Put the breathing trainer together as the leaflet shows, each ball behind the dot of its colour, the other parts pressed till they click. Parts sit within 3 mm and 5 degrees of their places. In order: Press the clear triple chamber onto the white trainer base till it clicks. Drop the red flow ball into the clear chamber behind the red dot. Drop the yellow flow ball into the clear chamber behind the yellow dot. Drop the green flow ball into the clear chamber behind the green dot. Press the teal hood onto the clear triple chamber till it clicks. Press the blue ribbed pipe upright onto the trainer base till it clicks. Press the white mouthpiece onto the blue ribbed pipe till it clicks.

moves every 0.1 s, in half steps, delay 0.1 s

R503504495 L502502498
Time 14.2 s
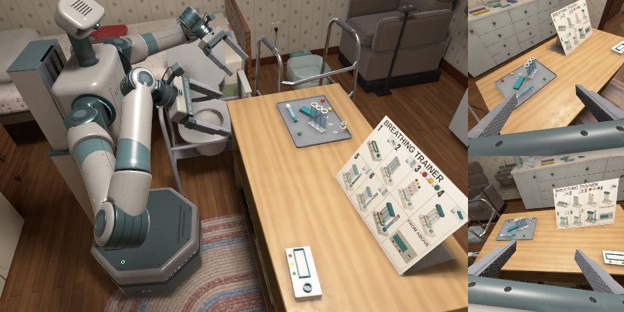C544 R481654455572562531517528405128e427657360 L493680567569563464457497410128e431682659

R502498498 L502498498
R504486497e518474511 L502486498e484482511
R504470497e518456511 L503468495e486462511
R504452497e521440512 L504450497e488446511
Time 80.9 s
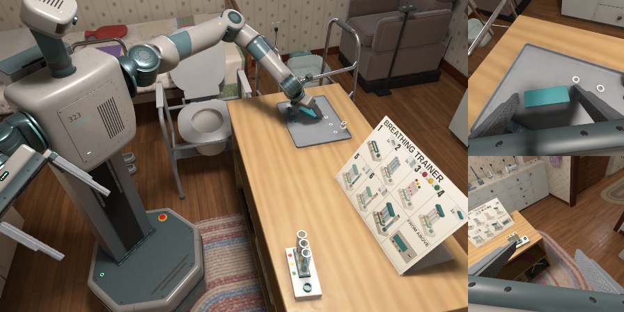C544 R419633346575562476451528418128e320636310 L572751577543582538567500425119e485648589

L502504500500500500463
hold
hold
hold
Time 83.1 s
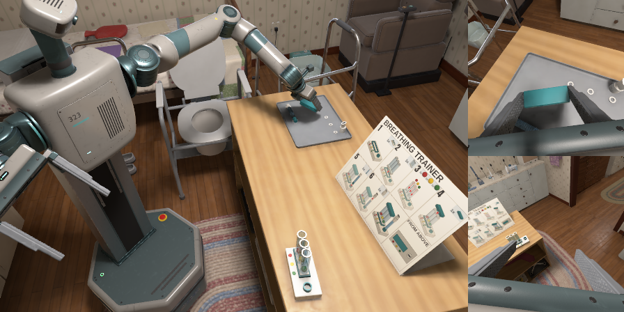C544 R419633346575562476451528418128e320636310 L571737572543582538565500424093e482644592

L481480383500512500500
L477484370500512500500
L477484368500512500500e536512466
L477484366500512500500e543510459
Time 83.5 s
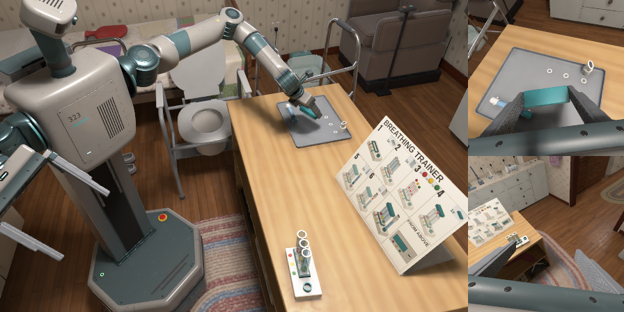C544 R419633346575562476451528418128e320635310 L567733550546582535560500420093e487646588

L477484368500514500500e546510453
L477486368500514500500
L475486368500512502500
L475484368500512502500
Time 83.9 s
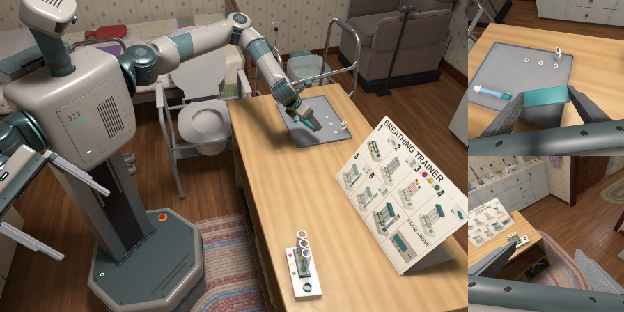C544 R419633346575562476451528418128e319635310 L563730527549582531553500415093e495649579

L477484366500512500500
L475484368500514500500
L477484368500514500500e552512415
L475484368500514500500e551508409
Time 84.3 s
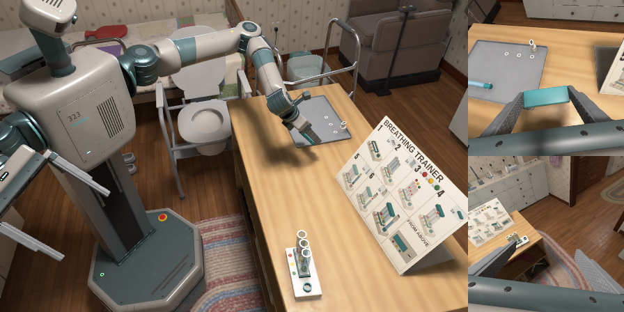C544 R419633346575562476450528418128e320635310 L558726501551582527545501411093e504653565

L477484368500512500500
L475484368498512500500
L475484368498514500500
L475484368498514500500
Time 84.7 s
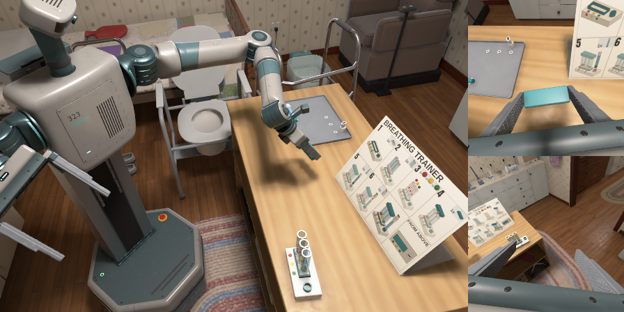C544 R419633346575562476450528418128e320635310 L554723480553582523539500408093e512655548

L475484368500514500500e535500387
L475484368500512500500
L475482366500514500500
L475482368500514500500
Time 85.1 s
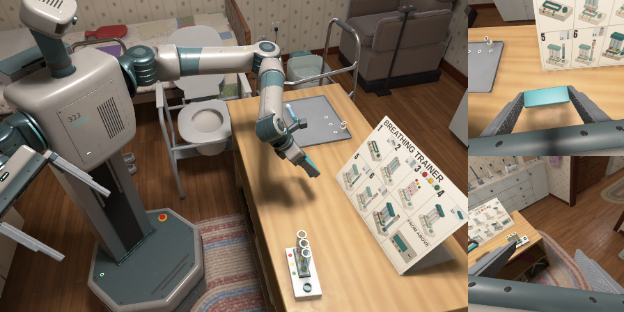C544 R419633346575562476450528418128e320635310 L550720456555582519532500405093e518656528

L473482368498514500500
L473482368498512500500
L473482368498514500500
L475482368498514500500e494488375
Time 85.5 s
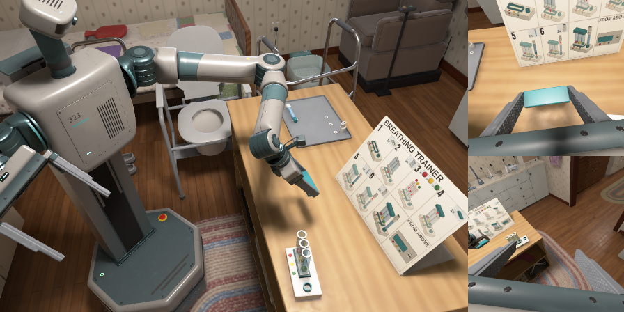C544 R419633346575562476450528418128e320635310 L545716433556582514524500403093e519656508

L475482368500514498500
L475482368500514498500
L473482368498514500500
L473482370498514500500
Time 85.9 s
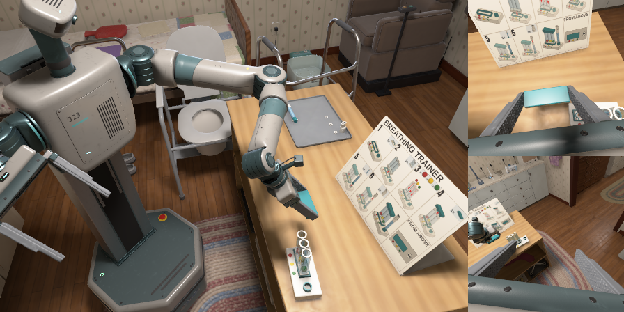C544 R419633346575562476450528418128e320635310 L541713406557582509515501401093e517654486

L473482372498514500500
L475494384498512500500
L479506405498510498500
L487520440
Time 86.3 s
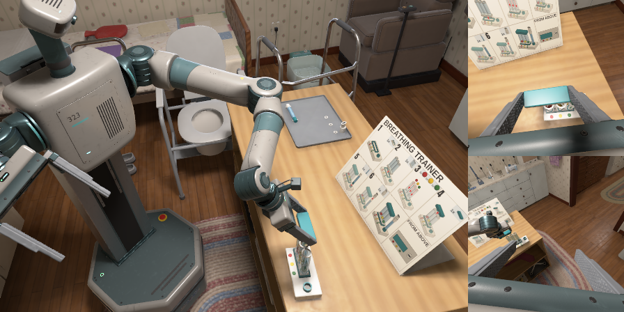C544 R419633346575562476450528418128e320635310 L537712386558582506509501400093e511654469

L493526471
L499520492498502500500
hold
hold
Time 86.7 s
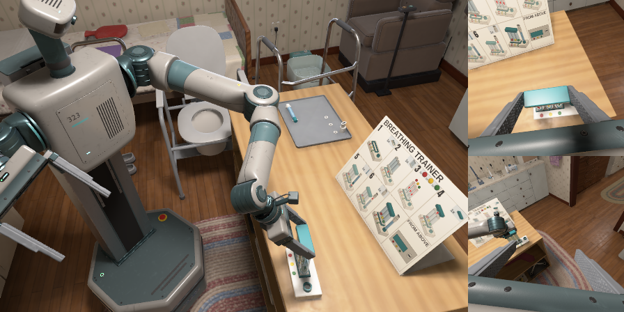C544 R419633346575562476451528418128e321635310 L536715384558581504508500400093e510656465

hold
hold
hold
L500500504
L499498506
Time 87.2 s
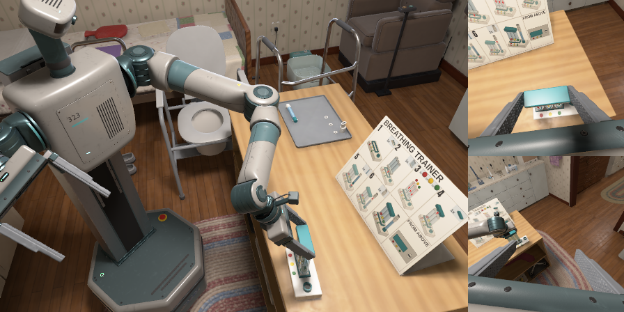C544 R419633346575562476451528418128e320635310 L536715384558581504507500400093e510656465

hold
hold
hold
L498502502500500504500
L496504502499500506500
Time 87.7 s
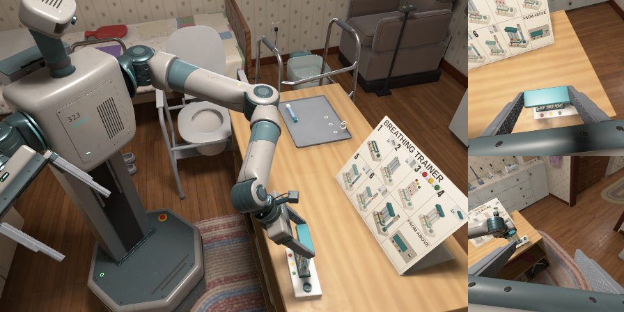C544 R419633346575562476451528418128e320635310 L536715384558581504508500400093e510656466

L496512502499500506500
L498518502
L500522502
L500522502
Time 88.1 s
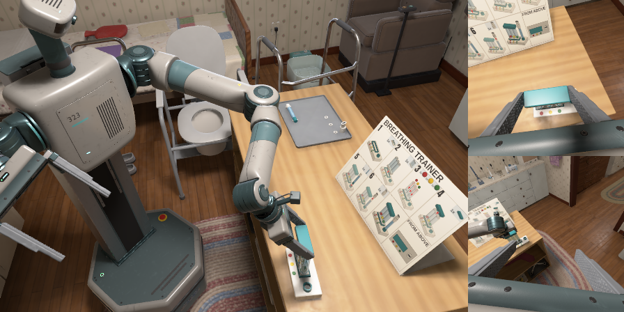C544 R419633346575562476451528418128e320635310 L536716384555583504507500400093e510657466

L500526502500500502500
L500536502
L500546502499500506500
L500554502499500508500
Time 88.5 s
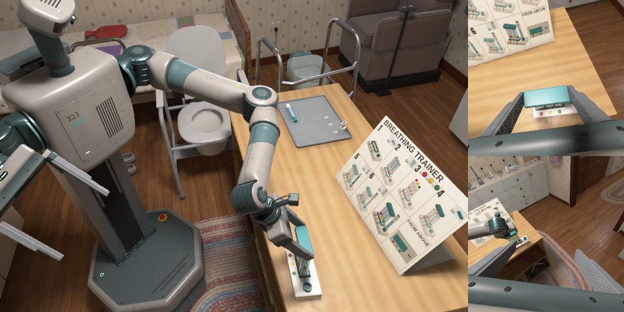C544 R418633347575562476451528418128e320635310 L535717384558581504508500400093e509657465

L500558502499500512500
L500562502
hold
L500558504
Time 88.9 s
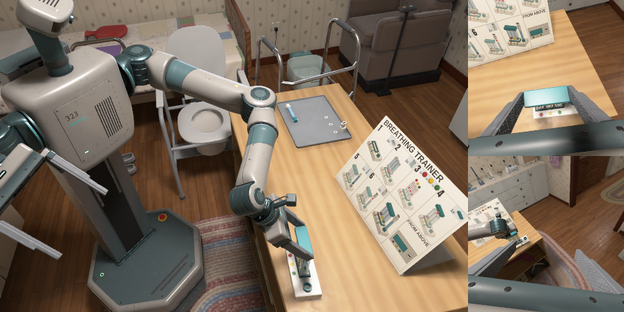C544 R418633347575561476451528418128e321635310 L535717384559581504508500400094e509658465

L502546504
L502530504501500512500
L502520504501500510500e502492500
L502510502
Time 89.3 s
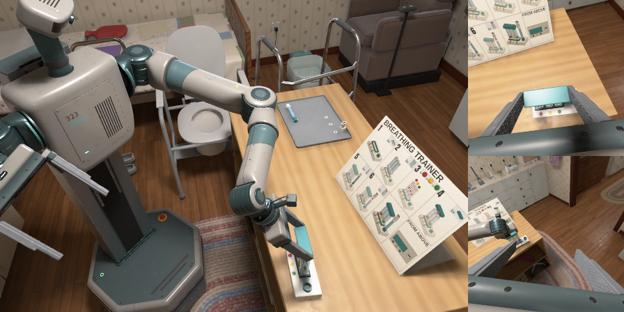C544 R419633347575562476451528418128e321635310 L535717384557582504508499400093e509657465

L504506502
L504502502
hold
L502502502500500500500
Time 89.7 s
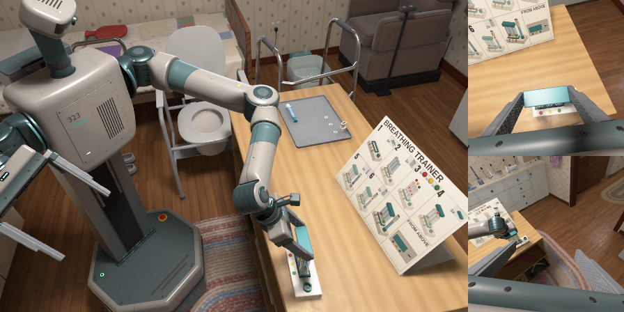C544 R419633346575562476451528418128e321635310 L536717384555583504508500400093e510656466

hold
hold
hold
L500494504
L500486504
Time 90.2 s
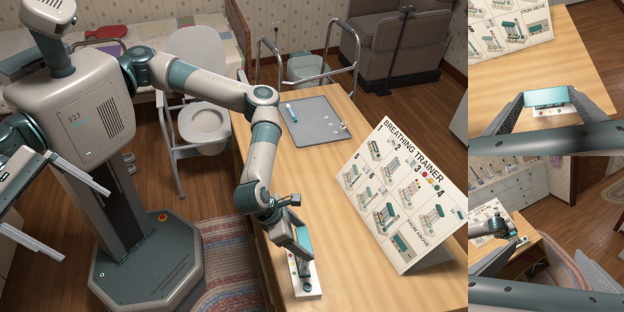C544 R419633346575562476451528418128e321635310 L536717384555583504508500400093e510656466

L500480502
L500478502
hold
hold
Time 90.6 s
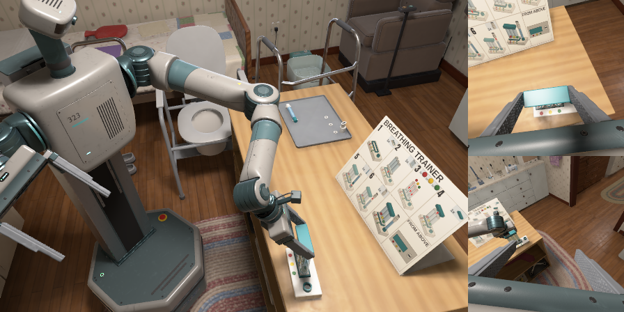C544 R419633346575562476451528418128e320635310 L536713384555583504508500400093e510654466

L500500504
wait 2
L500504502500500502500
L500508502499500506500
L500514502497500508500
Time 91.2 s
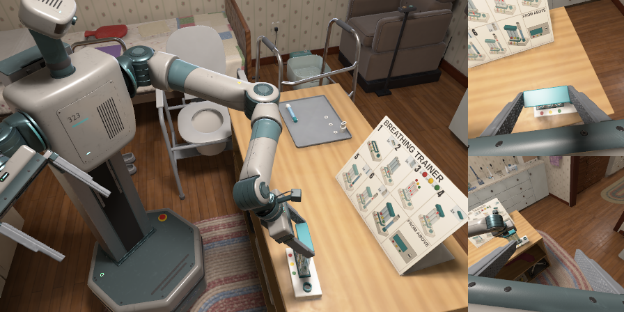C544 R419633346575562476451528418128e321635310 L536714384554584504508500400093e510654466

L502518504497500510500
L502522504
L502522504
L500520502
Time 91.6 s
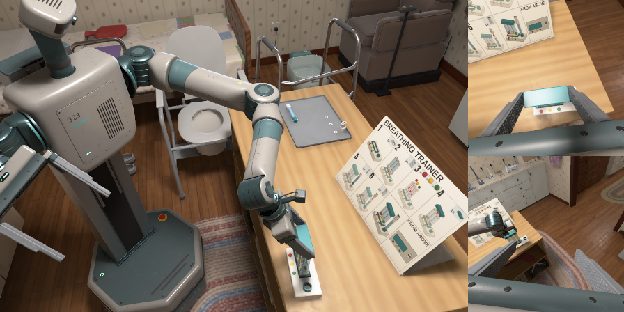C544 R419633346575562476451528418128e321635310 L536717384550586503508499400093e510656467

L500518502
hold
hold
hold
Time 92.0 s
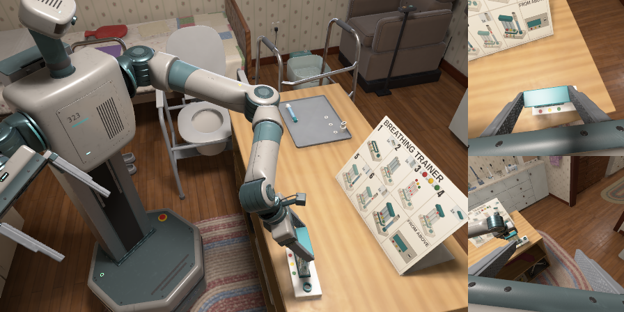C544 R419633346575562476451528418128e321635310 L536719384550586503508499400093e510657467

L500516504500500500500
L500528504500500502500
L500538504
L498546504
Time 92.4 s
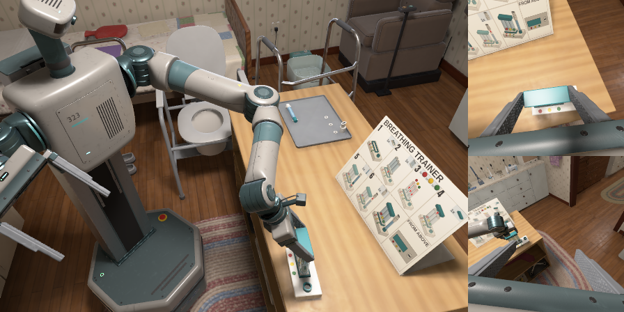C544 R419633346575562476451528418128e321635310 L536719384550587503508499400093e510657467

L500550504500500502500
L500554504
L500554504500500504500
L498552504
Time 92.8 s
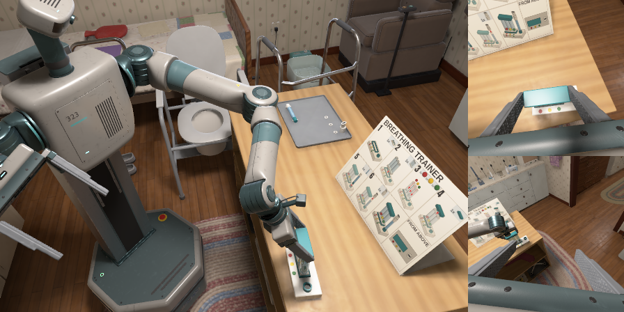C544 R418633347575562476451528418128e321635310 L536720384550586503508499400093e510658466

L500538504500500504500
L500524504500500502500
L500510504
L500498504500500500500
L500494504
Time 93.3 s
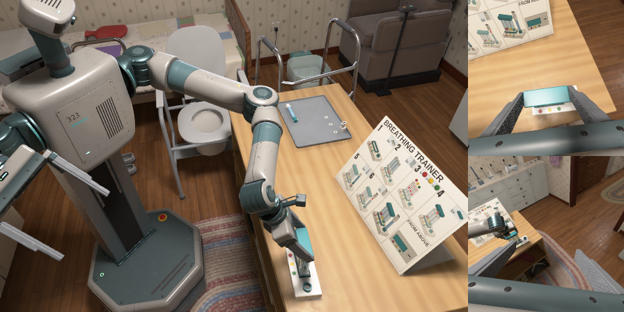C544 R419633346575562476451528418128e321635310 L536720384550587503508499400093e510658467

L500490504
hold
hold
L498496502
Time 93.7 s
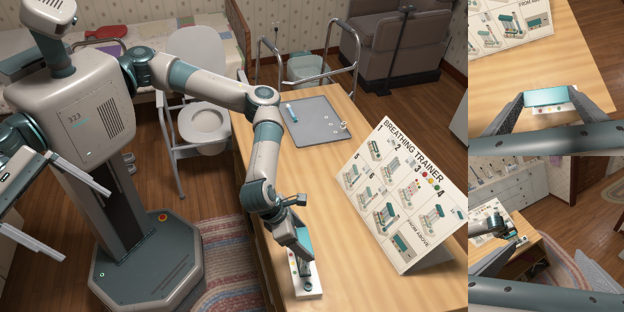C544 R420633346575562476451528418128e321635310 L536719384550586503508499400093e510657467

hold
hold
hold
hold
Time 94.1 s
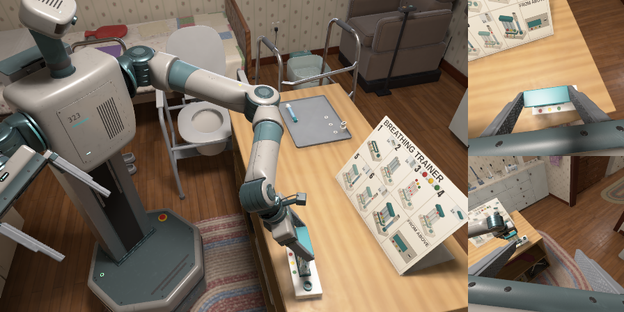C544 R419633346575562476451528418128e320635310 L536718384550586503508499400093e510657467

hold
L500504502
L500508502498500500514
hold
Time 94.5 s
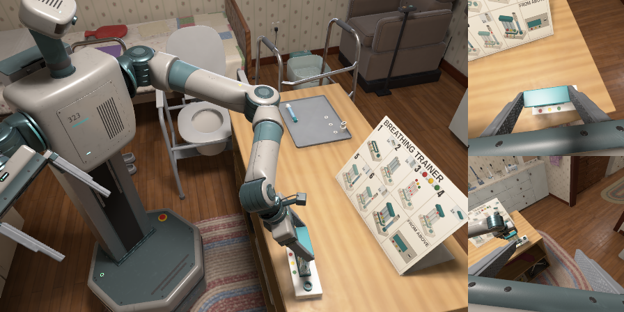C544 R419633346575562476451528418128e320635310 L536719384550586503508499400107e510657467

L500506504
L500504504500500500500
hold
L498492504
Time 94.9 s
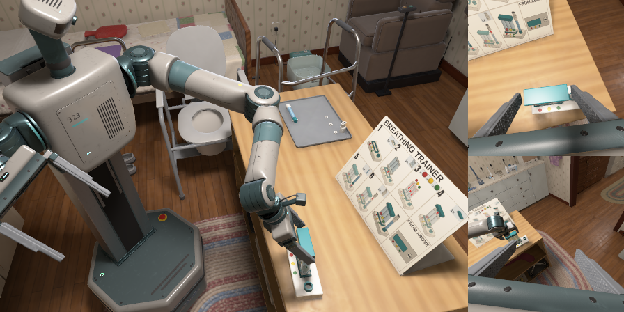C544 R419633346575562476451528418128e320635310 L536719384550586503508499400107e510657467

L497478508
L495462528496494504500
L496456552493488505483
L502468589487482509500
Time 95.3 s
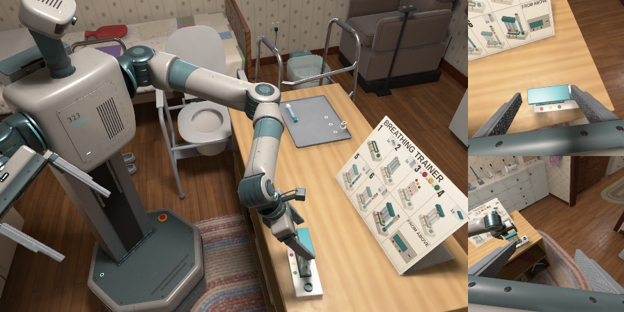C544 R419633346575562476451528418128e321635310 L535714387549587503511497401092e512655471

L505486615484476512481
L509502632482474516500
L508508638482472516483
L508510638482472516500e519506645
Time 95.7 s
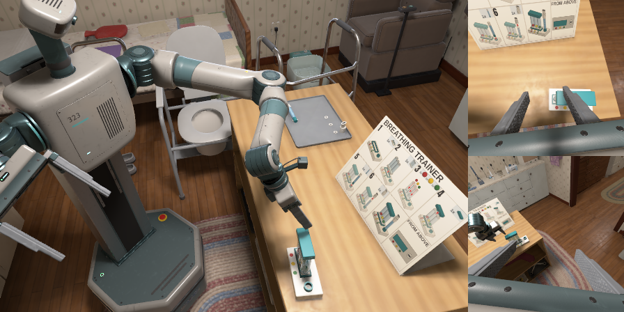C544 R420633346575562476451528418128e320635310 L536712411541591499527487405056e518657493

L508510638482470516484
L508510638482470516500
L508510638482470516500
L508510636482472516500
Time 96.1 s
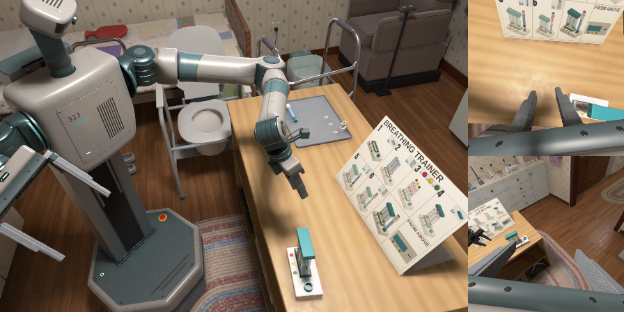C544 R419633346575562476451528418128e320635310 L537713432534594496543481412040e518658520

L508510636480472516500
L508512636480472516500
L510512636482472516500
L511512634482472516500
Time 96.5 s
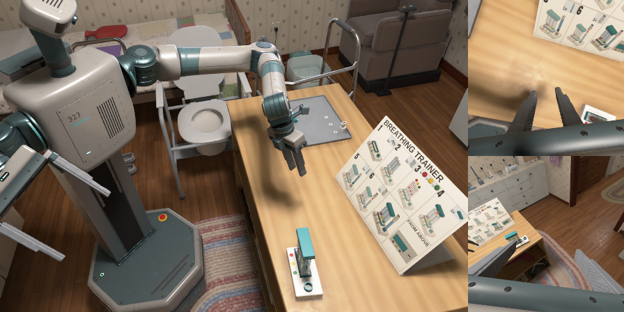C544 R419633346575562476451528418128e320635310 L539715456526596490559475423040e512658547

L509514634482472516500
L509516634480472516500
L511516634480472516500
L511518632482472516500
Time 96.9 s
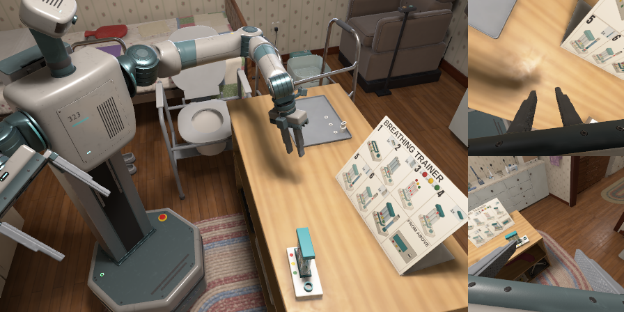C544 R419633346575562476451528418128e320635310 L540717479520596482574473438040e500653572

L513520632482472516500
L511522630482472516500
L513522632480472516500
L513522632480472516500
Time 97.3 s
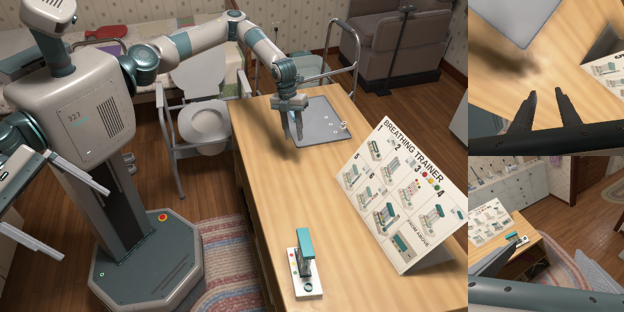C544 R419633346575562476451528418128e319635310 L542720502514596474585475454040e486643589

L513524632480472514500
L513526632482472514500e434458551
L513528630482472514500
L515528631482472516500
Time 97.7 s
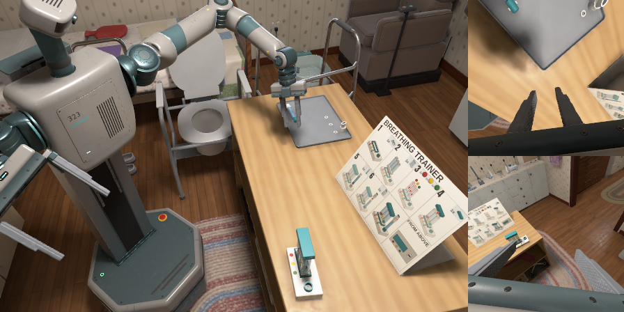C544 R419633346575562476451528418128e319635310 L544724525511593465594479473040e474635598

L515530631482472516500
L515530631482472516500
L515530629482472514500
L515530631482472514500
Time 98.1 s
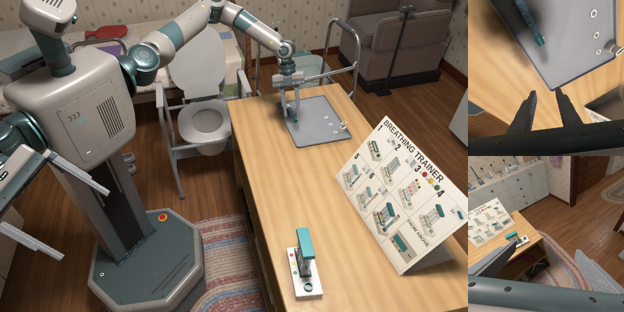C544 R419633347575562476451528418128e319635310 L546729548509589456599486491040e468633601

L513530628482472514500e491512507
L515530629482472514500e502524502
L516532625482472514500
L514542606484476512500
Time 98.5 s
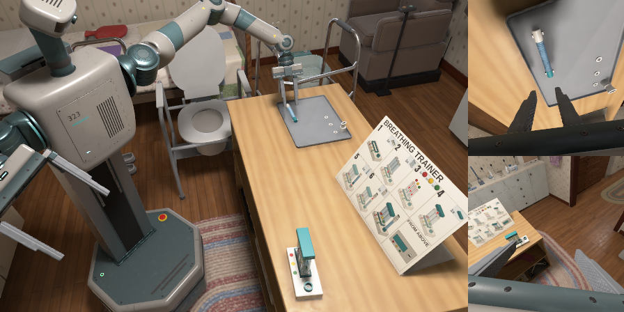C544 R419633347575562476451528418128e319635310 L548733570509585447599495509040e468636602

L513552580489480511500
L511552544493488507500
L508544517
L506528503
